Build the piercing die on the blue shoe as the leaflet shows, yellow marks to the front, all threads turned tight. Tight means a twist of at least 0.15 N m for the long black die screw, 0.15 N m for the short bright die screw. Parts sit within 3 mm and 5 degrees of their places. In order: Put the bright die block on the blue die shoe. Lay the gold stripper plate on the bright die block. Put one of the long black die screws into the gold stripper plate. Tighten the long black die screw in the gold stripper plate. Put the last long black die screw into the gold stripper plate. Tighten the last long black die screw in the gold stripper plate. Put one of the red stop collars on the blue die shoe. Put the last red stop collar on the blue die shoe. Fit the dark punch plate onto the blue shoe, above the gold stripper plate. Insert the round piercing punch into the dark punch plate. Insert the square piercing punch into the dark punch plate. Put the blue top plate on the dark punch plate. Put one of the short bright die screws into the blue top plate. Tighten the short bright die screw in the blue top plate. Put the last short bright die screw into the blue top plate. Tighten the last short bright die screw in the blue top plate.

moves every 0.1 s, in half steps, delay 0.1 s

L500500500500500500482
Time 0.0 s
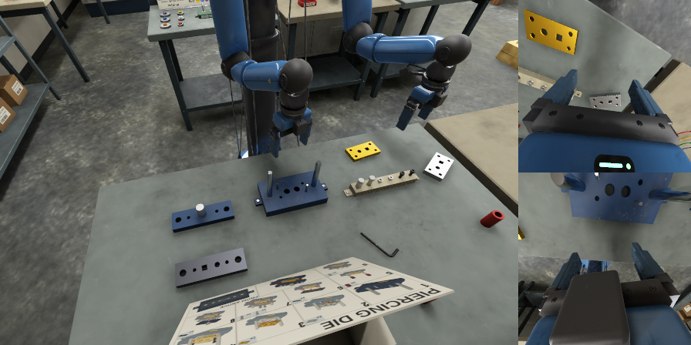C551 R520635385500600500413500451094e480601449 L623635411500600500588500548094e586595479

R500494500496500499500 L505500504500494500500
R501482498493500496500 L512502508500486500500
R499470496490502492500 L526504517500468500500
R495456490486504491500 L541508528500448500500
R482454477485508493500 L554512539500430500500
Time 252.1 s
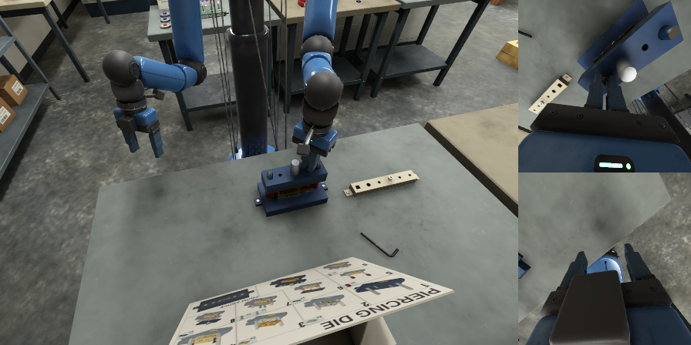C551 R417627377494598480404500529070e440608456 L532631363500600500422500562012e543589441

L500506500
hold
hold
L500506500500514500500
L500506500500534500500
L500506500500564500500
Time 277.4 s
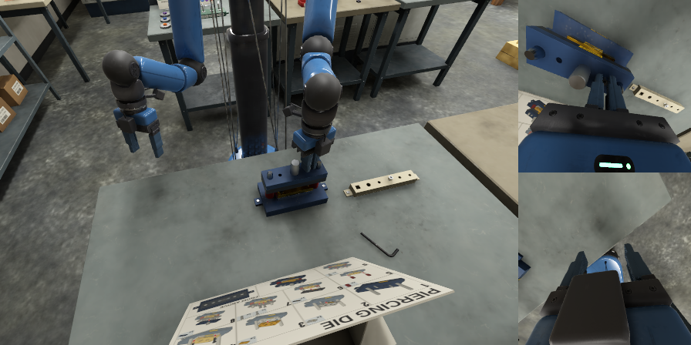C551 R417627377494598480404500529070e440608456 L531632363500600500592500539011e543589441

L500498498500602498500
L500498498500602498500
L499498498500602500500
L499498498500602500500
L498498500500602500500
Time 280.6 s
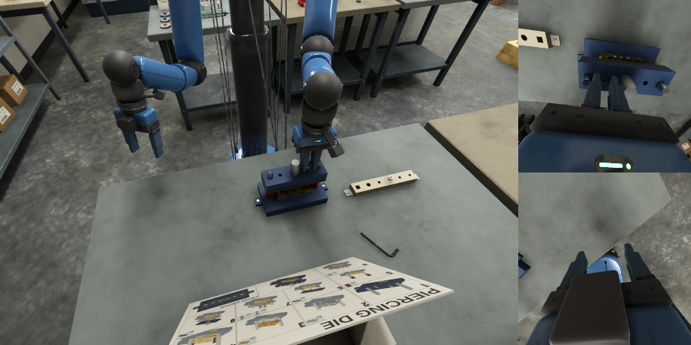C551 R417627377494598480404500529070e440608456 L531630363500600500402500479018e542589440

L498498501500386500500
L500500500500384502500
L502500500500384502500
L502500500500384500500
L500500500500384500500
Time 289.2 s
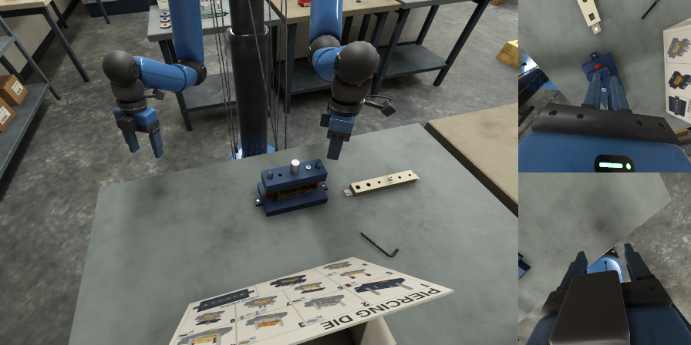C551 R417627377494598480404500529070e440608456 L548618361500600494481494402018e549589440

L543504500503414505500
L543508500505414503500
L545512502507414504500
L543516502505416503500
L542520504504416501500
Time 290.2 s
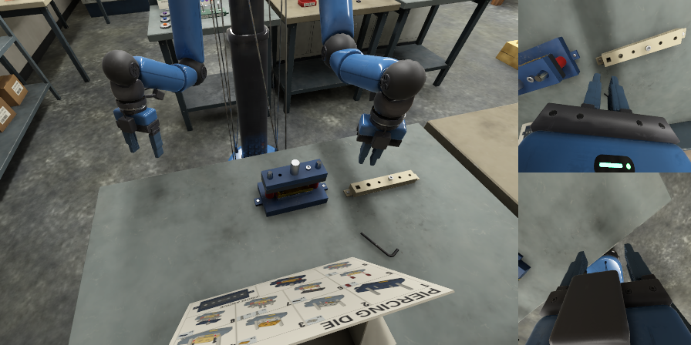C551 R417627377494598480404500529070e440608456 L572627363500600500600500490018e560588439

L544520506498416500500
L543522508500414502500
L541522509500414502500
L541522509498414500500
L541522509498414500500
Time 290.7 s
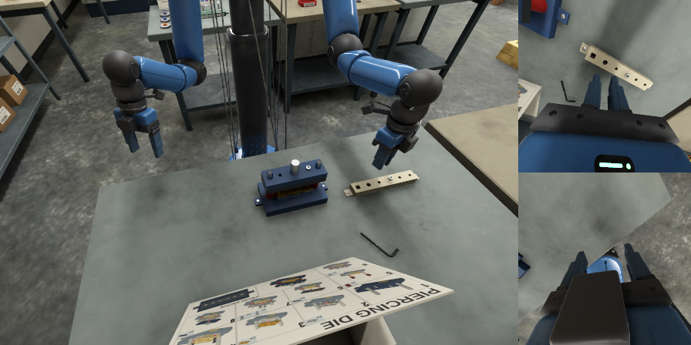C551 R417627377494598480404500529070e440608456 L584633365500600500575500566018e565589442

L542520512500414500500
L542520512500416500500
L540522511500416500500
L539524511500420500500
L533528510498434500500
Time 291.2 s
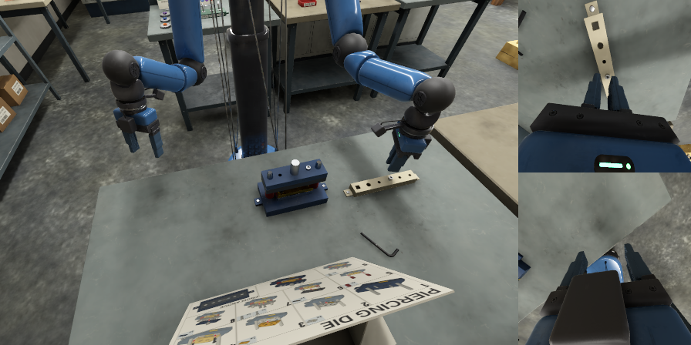C551 R417627377494598480404500529070e440608456 L594639368500600500511500599018e569589443

L525532508498448500500
L513532507500468500500
L507524504500486500500
L504514501
L500506500
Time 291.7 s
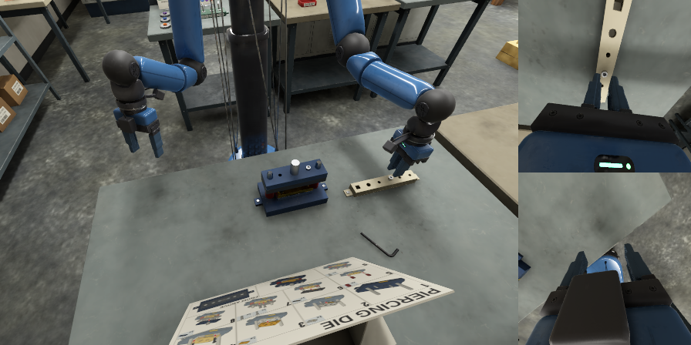C551 R417627377494598480404500529070e440608456 L599647369500600500477500597018e571590444

hold
hold
hold
L500502500500500500510
L498508500
L499514498
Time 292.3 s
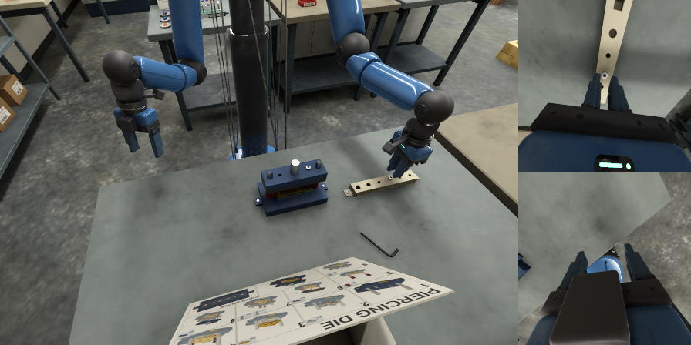C551 R417627377494598480404500529070e440608456 L599648369500600500477500597018e571590444

L498520500
L498524500
L498524500
L500516500
L500508500
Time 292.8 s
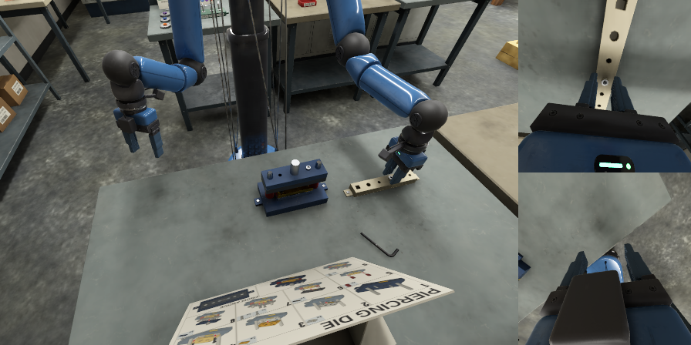C551 R417627377494598480404500529070e440608456 L598654369500600500477500597028e571590444

hold
hold
hold
L500500502500498502472
hold
L502500500500500500500
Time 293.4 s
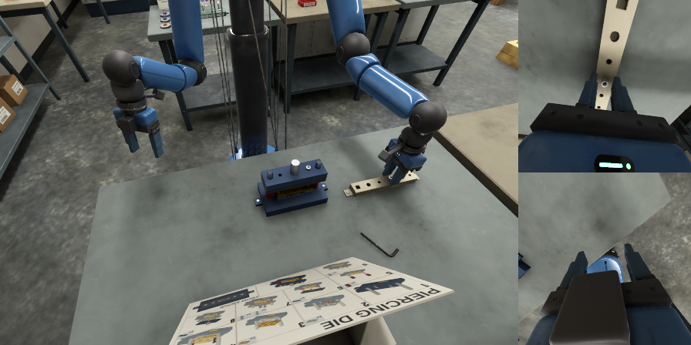C551 R417627377494598480404500529070e440608456 L598655369500600500476500597028e571590444

hold
hold
hold
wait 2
L500494500
L500486500
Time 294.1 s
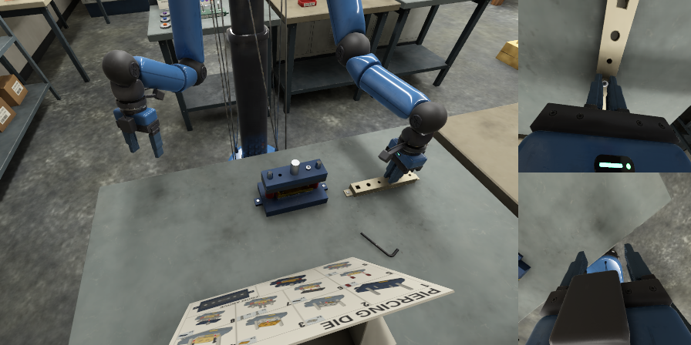C551 R417627377494598480404500529070e440608456 L599654369500600500476500597012e571590444

L500472502
L498458501
L496442499
L493430496500498500500
L478430491500494500500
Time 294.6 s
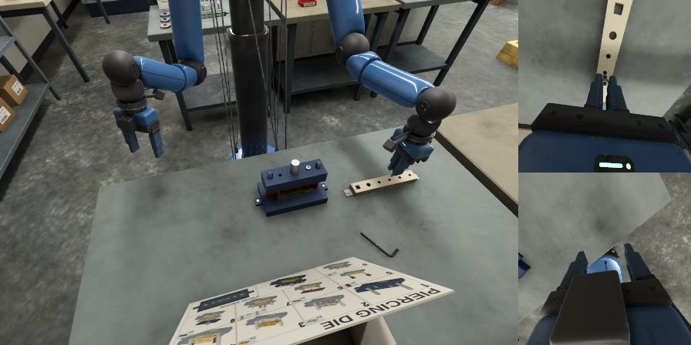C551 R417627377494598480404500529070e440608456 L598641369500600500476500597012e571590444

L458434484500490500500
L439442478500486500500
L424448472500482500500
L415452470502480500500
L410452473500480502500
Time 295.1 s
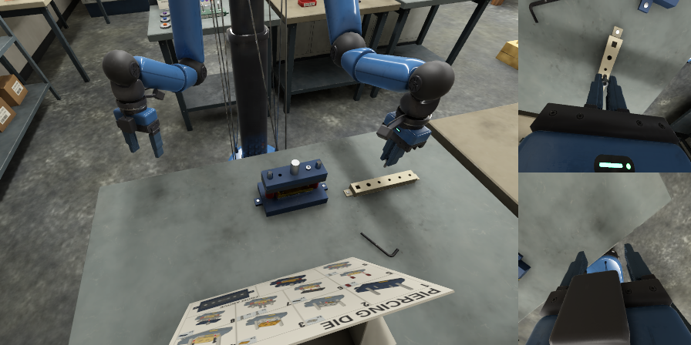C551 R417627377494598480404500529070e440608456 L580625362501600500462500593012e564586438

L409454477498480501500
L408454479498478501500
L406458482494478501500
L403464484489480502500
L400476489491478502500
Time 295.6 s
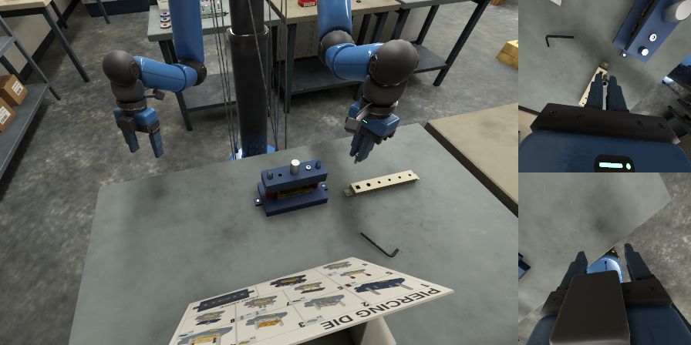C551 R417627377494598480404500529070e440608456 L554613356500600495444505583012e552584434

L399486493495478503500
L396494498501478504500
L397498503505478503500
L400502508506478501500
L405506511506480501500
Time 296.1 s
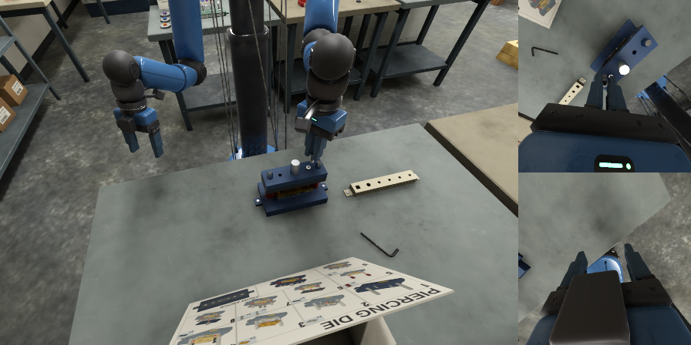C551 R417627377494598480404500529070e440608456 L525612356500600496427503569012e539581433

L422520511506484501500
L442532509506488501500
L468542505502492500500
L489546502500496500500
L498538501
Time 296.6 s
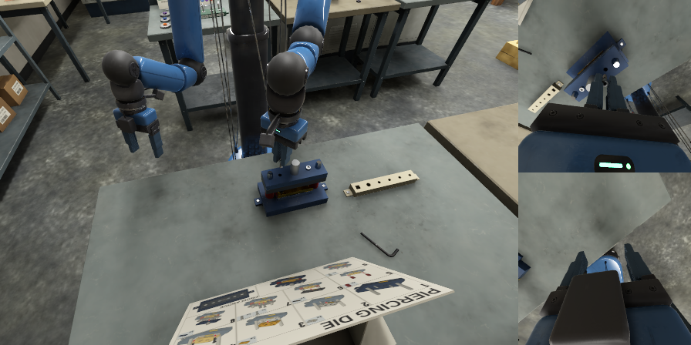C551 R416627377494598480404500529070e440608456 L512621358500600500421500561012e533580433

L500522500
L500510500
hold
L501500502
hold
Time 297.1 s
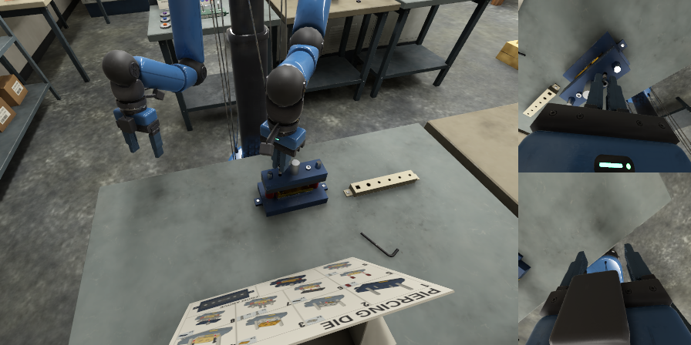C551 R417627377494598480404500529070e440608456 L511624358500600499421500561012e533581434

hold
L500500500
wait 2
L500500500
L500502500
L500506502
L500508502500502500500
